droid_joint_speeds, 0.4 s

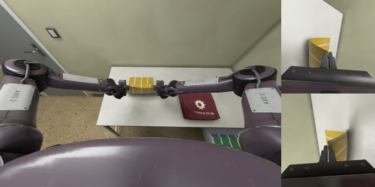R joints 82 34 -125 94 -14 -48 39, 605 -140 1010, 75 1 -66, -66 -1 -75, 3. L joints 85 32 -127 98 -21 -51 48, 594 129 1028, 75 1 -66, 66 1 75, 2. Torso joints 942. Base. Head 0 57. Camera 127 0 1639, 54 0 -84, 0 -100 0

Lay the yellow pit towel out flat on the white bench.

[-0.13, 0.00, -0.09, 0.04, 0.17, -0.09, -0.06, 0.95, -0.14, 0.00, -0.08, 0.05, 0.16, -0.11, -0.06, 1.00, 0.002, 0.000, 0.000, 0.000, 0.00, 0.00]
